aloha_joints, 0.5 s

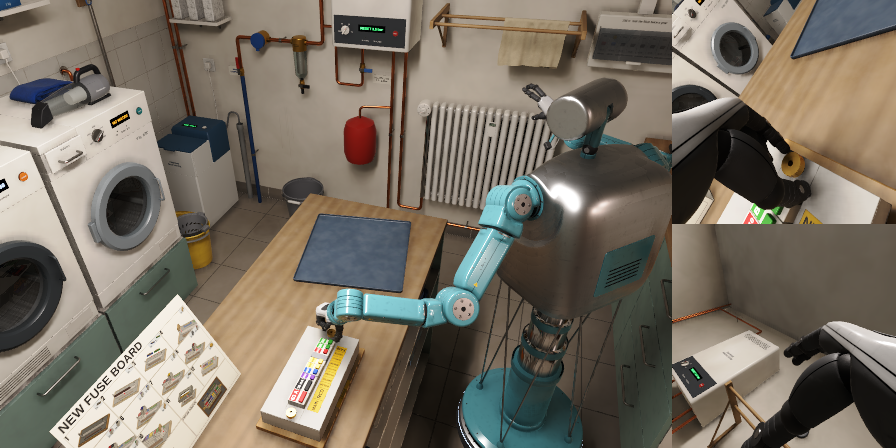R joints 38 61 -35 135 -29 -50 63, 529 -256 1294, 97 -11 -22, 25 32 91, 96, tips 15 -12 123, 21 106 124, 4 106 125. L joints -23 38 77 74 64 -80 -51, 138 727 935, -1 -1 -100, -96 -29 1, 24, tips 16 -20 125, 16 -74 125, 6 -43 74. Torso joints 388. Base. Camera -770 1082 2014, 75 -32 -58, -41 -91 -3
[-0.410, 0.665, 1.351, 1.297, 1.123, -1.396, -0.888, 0.25, 0.016, -0.020, 0.125, 0.016, -0.074, 0.125, 0.006, -0.043, 0.074, 0.657, 1.070, -0.606, 2.362, -0.509, -0.866, 1.099, 1.00, 0.015, -0.012, 0.123, 0.021, 0.106, 0.124, 0.004, 0.106, 0.125, 0.388, 0.000, 0.000, 0.000]

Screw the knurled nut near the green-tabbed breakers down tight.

[-0.286, 0.463, 1.293, 1.683, 0.491, -1.344, 0.034, 0.24, 0.016, -0.019, 0.124, 0.015, -0.073, 0.125, 0.006, -0.044, 0.074, 0.659, 1.071, -0.605, 2.363, -0.507, -0.867, 1.098, 1.00, 0.015, -0.012, 0.123, 0.021, 0.106, 0.124, 0.004, 0.106, 0.125, 0.387, 0.000, 0.000, 0.000]
